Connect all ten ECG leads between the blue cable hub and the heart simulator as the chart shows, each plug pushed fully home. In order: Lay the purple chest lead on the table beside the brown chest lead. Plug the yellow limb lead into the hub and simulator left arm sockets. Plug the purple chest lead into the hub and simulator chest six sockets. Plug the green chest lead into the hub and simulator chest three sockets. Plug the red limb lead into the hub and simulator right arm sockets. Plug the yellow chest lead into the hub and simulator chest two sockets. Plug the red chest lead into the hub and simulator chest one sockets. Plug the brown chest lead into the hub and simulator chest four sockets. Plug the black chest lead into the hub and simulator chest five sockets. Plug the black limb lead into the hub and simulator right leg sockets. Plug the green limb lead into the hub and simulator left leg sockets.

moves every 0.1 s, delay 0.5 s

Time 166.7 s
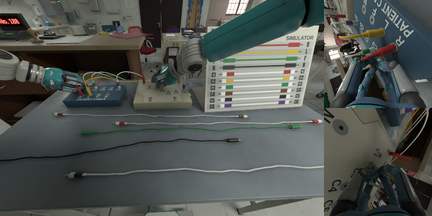C542 R500558362451567555519446582001t500498619i513500621m500512621r495500622e578485298 L417560358559563551509557419001t500502620i513500622m500488622r495500622e379498265 E498541

R500510500
hold
hold
R500505501t500519484i468500473m500469474r533500468 L499504498t500480483i467500472m500532472r534500467
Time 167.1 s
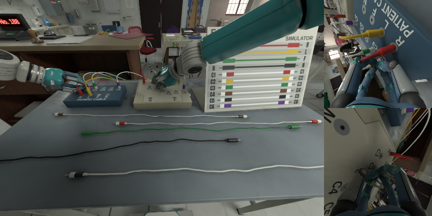C542 R500559362450567556519446582001t500498619i513500621m500512621r495500622e577485298 L417560359559563551509557419001t500502620i513500622m500488622r495500622e379498265 E498541

R500501501t500506494i481500487m500481488r518500485 L499501498t500493494i480500487m500519487r518500485
R500499501t500489502i499500499m500499499r495500498 L499499498t500510502i499500499m500501499r495500498
R500498500t500483504i507500502m500507502r486500501 L499498498t500517503i506500501m500493501r486500500
R501497500i508500502m500508502r485500502 L500497498i507500501m500492501r488500501
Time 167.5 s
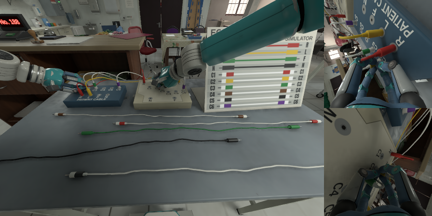C542 R500560363450566556519446582001t500498619i513500621m500512621r495500622e577487298 L417560359559563551509558419001t500502620i513500622m500488622r495500622e379498265 E498541

R501494500m500508503r485500503 L500494499i508500502m500492502e497493501
R504489497i505500502m500506502r487500503 L496489496t500506502
R507484492t500497500i503500501m500503501r488500502 L492483493t500507502i506500501m500496501r495500501
R511476487i501500500m500501500r490500502 L487477488t500503501i503500501m500499500
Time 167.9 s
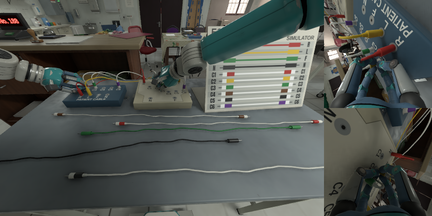C542 R501559362451567555519446582007t500493620i514500621m500513621r492500621e578485297 L417560358559564550508556418006t500507620i513500622m500487622r492500622e379497264 E498541

R513473484r499500500 L485475486t500501500i501500500
R509482489r504500499 L490483490i499500499r499500500
Rr506500499 L497493496
Li498500500
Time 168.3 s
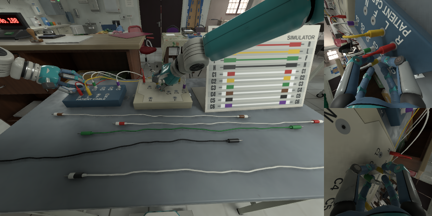C542 R502556361451568555519447582027t500481623i521500623m500521624r478500623e579484297 L416557356558564550508556418027t500519623i521500623m500479624r482500623e377494263 E498541

Li499500500
hold
hold
R501498498 L500497499
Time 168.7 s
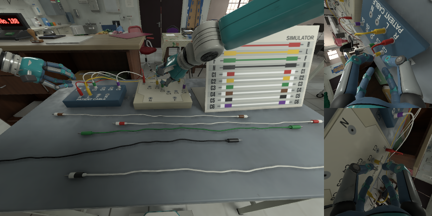C542 R506549356451567555519446582029t500479623i521500623m500521624r475500623e588478298 L411550352558564550508556418030t500521624i522500623m500478624r479500623e371489259 E498541

R501498497
hold
hold
hold
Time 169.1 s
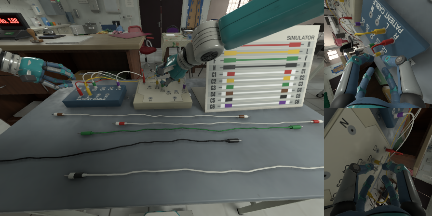C542 R506549356451567555519446582029t500479623i521500623m500521624r478500623e588478297 L411549352558564550508556418030t500521623i521500623m500478624r479500623e371489259 E498541

R505487494e507489500 L496491495
R512476487e516480499 L492482491
R519471481500499498500e525474496 L491476488500501502500
R524476477499497496500e526473494 L495477486499502505500
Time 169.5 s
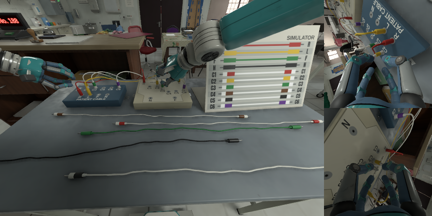C542 R506549356451567555519447582029t500479623i521500623m500521624r479500623e589478297 L411549352558564550508556418030t500521623i521500623m500478624r479500623e370488258 E498541

R531482475497495492500e524465493 L508481484498504508500e493485495
R537489472496494489500e520461491 L522486483497505511500e497469502
R542494469495492486500e519460489 L530492481495506514500
R545498469494491484500e514460488 L533493482495507516500
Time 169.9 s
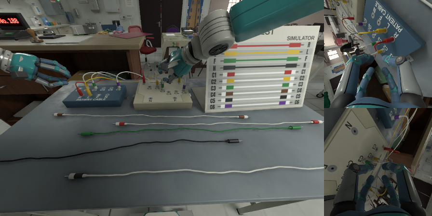C542 R509543352451568555519446582030t500479623i521500623m500521624r479500623e593474297 L409545350558564550508556418030t500521623i521500623m500478624r479500623e369486256 E498541

R548500470494491482500e508459488 L538497483494508518500
R551502473493490481500e506460487 L539499484494508519500
R556502478493489480500e509470486 L540500484494508520500
R559502483493489479500e516484485 L542501483493509521500
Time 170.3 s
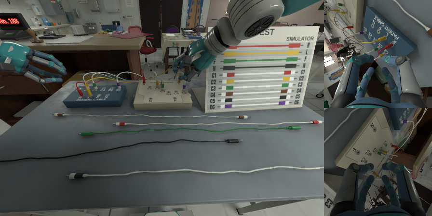C542 R524537341457576549506448585030t500479623i521500623m500521624r479500623e603460294 L414539343551574544495554416030t500521623i521500623m500478624r479500623e365476254 E498541

R560503488492488478500e523498485 L542502484493509522500
R561504491492488477500e522503486 L542504484493509522500
R561504495492488477500e519505488 L542505484493509522500
R560505498492488478500e513506492 L541506483493510522500
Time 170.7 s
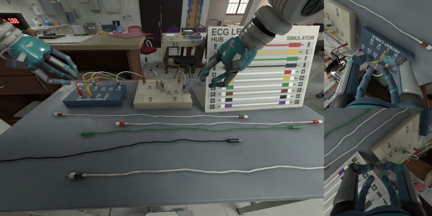C542 R545538328473589536481458589030t500479623i521500623m500521624r479500623e608444288 L429539335533589532472542414030t500521623i521500623m500478624r479500623e370463263 E498541

R559507498493488478500e513509493 L540507483493510522500
R558509496493488478500e509510496 L538509484493509522500
R554512494493489479500e509514497 L537511484494509521500
R550514493494490480500e510518497 L534513485494509520500
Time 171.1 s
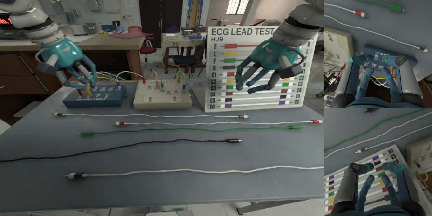C542 R572540323498597523455479587030t500479623i521500623m500521624r479500623e617440281 L446541328506598521450521416030t500521623i521500623m500478624r479500623e385460278 E498541

R547518491494490481500e509521498 L531517486494508519500
R543519490494491483500 L528518488495507517500
R538520489495492484500e505521500 L524519489495507516500
R534519489496492486500 L521518490495506514500
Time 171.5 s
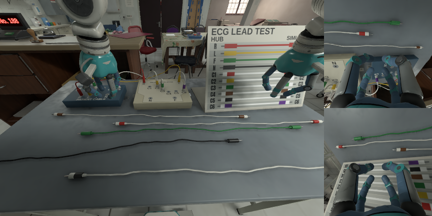C542 R598544322526596513438506578030t500479623i521500623m500521624r479500623e623444278 L461545321475596513436494424030t500521623i521500623m500478624r479500623e410461292 E498541

R530517490497494490500 L519515491497505510500
R525513492498496493500e508517494 L515511492498504507500
R514507494499498496500e508513493 L508506495499502504500
hold
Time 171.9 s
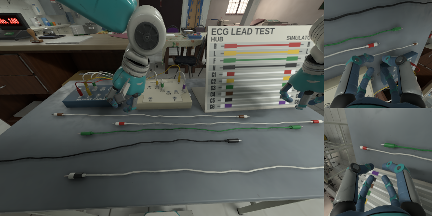C542 R618552318549586510433531567030t500479623i521500623m500521624r479500623e626452277 L474553316451587510433469433030t500521623i521500623m500478624r479500623e437468295 E498541

hold
hold
hold
hold
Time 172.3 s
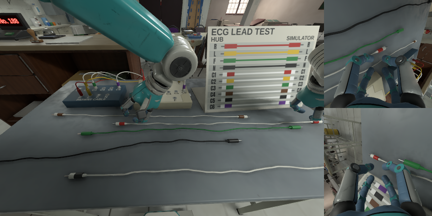C542 R630560314560579510433543560030t500479623i521500623m500521624r479500623e629460276 L481559313439579509434456439030t500521623i521500623m500478624r479500623e453477292 E498541

L487503499500499500500
R503500499 L474507498500498500500
R517507499500502500500 L473509498
R530514499500503500500 L480509498500499500500
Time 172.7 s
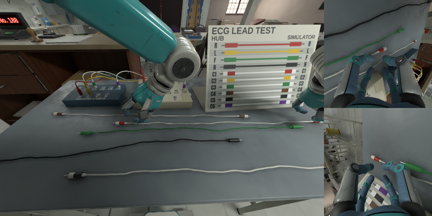C542 R631559314560579511433543560030t500479623i521500623m500521624r479500623e630461275 L481559313439579510434456439030t500521623i521500623m500478624r479500623e455477292 E498541

R528516499 L486510499
R517513499 L488511499500499500500
R507508499 L491509499
R503504499t500504500i496500500m500495499r504500500 L496505500t500495500i496500500m500505500r504500500
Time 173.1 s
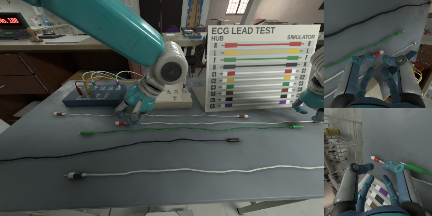C542 R632560314560579510433543560030t500479623i521500623m500521624r479500623e630461275 L474561312439579509435456438030t500521623i521500623m500478624r479500623e450478293 E498541

R500503499t500505500i495500500m500494499 L501502499t500494500i495500500m500506500r505500500
R498503499i495500500m500495500r504500500 L503503498t500494500i495500500m500505500r505500500
R497502499t500505500i496500500m500496500r505500500 Lt500494500i495500500m500505500r505500500
R498502499t500505500i502500501m500502501 L501502499t500494500i501500501m500499501r505500500
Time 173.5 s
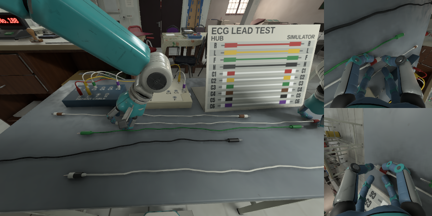C542 R642567314561579509434543562030t500479623i521500623m500521624r479500623e631465273 L468566312439579508436456437030t500521623i521500623m500478624r479500623e445480293 E498541

R499502499500500500500t500505500r505500500 Lt500494499i502500500m500499500r505500499
Rt500505500r505500500 Lt500494500i502500500r506500500
Rt500505500r505500500 Lt500495500r505500500
R499503499t500505500m500503501r505500500 L501502499r505500500
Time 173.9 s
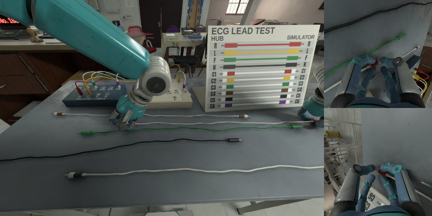C542 R642568314561579509434543562019t500483623i516500623m500515623r482500623e631466274 L468568312439579508436456437017t500515624i516500623m500485623r483500623e445482293 E498541

Rt500505500i503500501r505500500 Lt500501500r506500500
Rr505500500 Lt500501499r506500500
Rt500499500r506500500 Lr507500500
Rt500502499i500500501m500501501r503500499 L501503499t500498499r508500501
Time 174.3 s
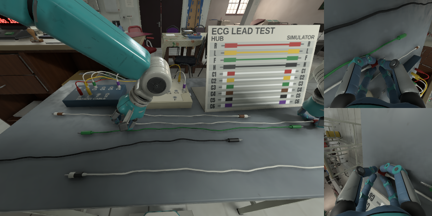C542 R642568314561579509435544562012t500489623i515500622m500515622r487500623e631467274 L468568312439579508436456437010t500508624i516500622m500485622r489500623e445482293 E498541

R499504499t500514491i484500492m500485492r519500487 Lt500487493i485500493m500515492r518500487
Rt500525482i471500479m500471479r532500471 Lt500477484i471500480m500529480r532500469
Rt500529475i464500469m500464469r537500461 Lt500472477i463500469m500536469r539500454
Rt500525480i470500476m500470477r532500469 L501503499t500475480i466500473m500530475r535500463
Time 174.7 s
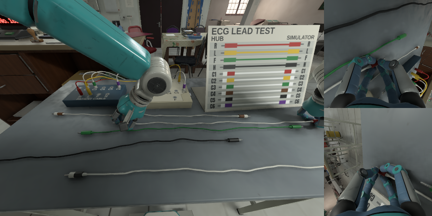C542 R642568314561579509435544562009t500493624i515500622m500515622r491500624e631467274 L468568312439579508436456437010t500509624i516500622m500485622r493500624e446482293 E498541

Rt500523482i471500477m500472478r531500472 Li466500473m500531474
R499500499t500523482i470500476m500471477r531500471 L501500499t500476481i466500471m500532472r535500462
R499494500t500524481i469500475m500470476r532500470 L501493499t500476480i465500470m500532471r536500461
R498481502i468500474m500469475r532500469 L502481501t500475479i465500469m500533469r537500459
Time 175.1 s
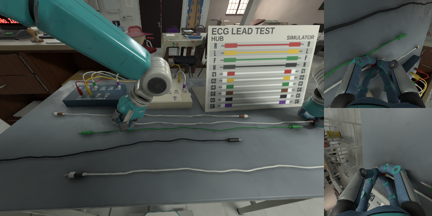C542 R642568314562578509435544562004t500495622i513500621m500512621r495500622e631467274 L468568313438578508436456437003t500505622i515500622m500489621r496500624e446482293 E498541

R496467505i469500475m500470476r531500470 L503467505t500477482i467500473m500531473r535500464e498476504
R494461508t500520486i474500481m500475482r527500477 L505462508t500482487i473500481m500525481r529500473
R493463511 L507463512
R494474510 L506474510
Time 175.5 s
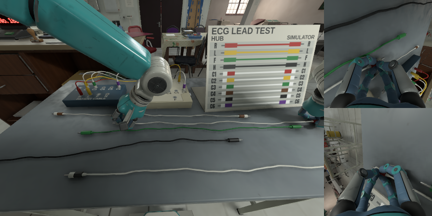C542 R642568314561578509435544562003t500495622i513500621m500512621r495500622e631467274 L468568312438578508436456437001t500504621i514500622m500489621r496500623e446482293 E498541

R497487505t500520485 L503487505r530500473
hold
hold
hold
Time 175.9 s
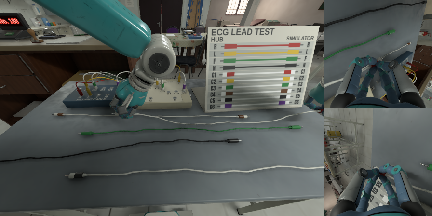C542 R640556317561579509434543562003t500495622i513500621m500512621r495500622e633460272 L470556315439579508436456437001t500504621i514500622m500489621r496500623e445474294 E498541

hold
hold
R500499499 L500499499
hold
R500499500
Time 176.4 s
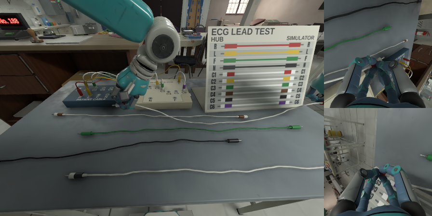C542 R639551319561579509435543562003t500495622i513500621m500512621r495500622e633457271 L471551317439579508436456437001t500504621i514500622m500489621r496500623e445471295 E498541

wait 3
R486487502501502502500e496491503 L493487503501499498500
R471475505503504504500 L487475506503498495500
R462468507505506506500 L482469508504496492500
R461467507507508509500 L482468508504495491500
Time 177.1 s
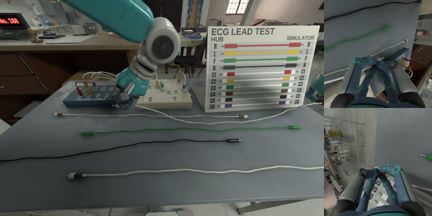C542 R639552319561579509434544562003t500495622i513500621m500512621r495500622e632457271 L471551317439579508436456437001t500504621i514500622m500489621r496500623e445471295 E498541

R461466508508509511500 L482465509505494490500e463472497
R459465508508510511500 L482464509506494488500e462470494
R456464509509511512500 L480463509506493487500
R454464509509511513500 L478463510507493486500
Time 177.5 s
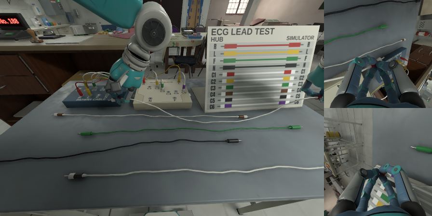C542 R630546320558581509435539565003t500495622i513500621m500512621r495500622e631454272 L468545319443581509435461435001t500504621i514500622m500489621r496500623e440467295 E498541

R453465510510512514500 L476463512507492485500
R450466512511513514500e487485507 L474464514507492485500
R447468514511513515500 L472466517508492484500
R444470516511513516500 L470467520508492484500
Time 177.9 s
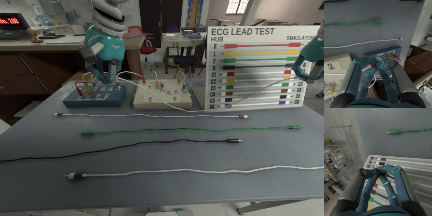C542 R613532324546588512441520578003t500495622i513500621m500512621r495500622e630448272 L460531323456589511436477427001t500504621i514500622m500489621r496500623e424455294 E498541

R443474516511514516500 L467470522508491484500
R441476518512514516500 L466474524508491483500
R440479519512514516500e474495517 L465479526508491483500e470501477
R440482520512514516500e471496518 L464482529509491483500e476503480
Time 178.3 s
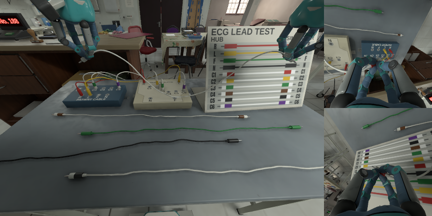C542 R591517330530593520454496589003t500495622i513500621m500512621r495500622e626442274 L450516329476596516442499418001t500504621i514500622m500489621r496500623e405446287 E498541

R439485521512514517500e468500519 L464486530509491483500
R438487522512514517500e464503520 L463489531508491483500
R438490522512514516500t500521484i472500479m500473480r529500475 L464494531508492484500
R438492523512514515500t500524481i469500475m500470475r532500470 L464500532509492484500
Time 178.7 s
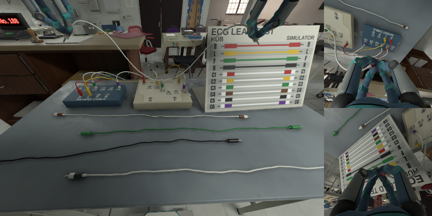C542 R566507338513594531477472593003t500495622i513500621m500512621r495500622e618439280 L437505340498597526456522413001t500504621i514500622m500489621r496500623e388444277 E498541

R440495523511513514500t500526478i466500471m500467472r534500466 L468509531508492485500t500481486i471500479m500527479r531500471
R439497524511512515500t500527476i465500468m500466469r535500463e452512514 L472518529507492485500t500482487i473500480m500525480r530500473
R441501524511512514500e450515511 L481529523507493486500t500479485i469500477m500528477r533500469
R444506524510511513500e449519508 L489537516507493487500t500481486i471500479m500527479r531500471
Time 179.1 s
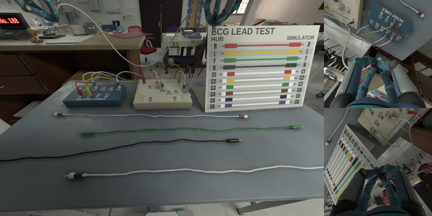C542 R539501348499589546505454588003t500495622i513500621m500512621r495500622e604438289 L422500354518591538476541412001t500504621i514500622m500489621r496500623e379447270 E498541

R449517523509510511500t500526477i465500469 L495540508507493488500t500481487i472500480m500526480r530500473
R457528523509509511500 L498541501506494489500t500482487m500525481
R474540518508508510500 L499538492505495490500
R490549511507507508500 L501534482505495491500
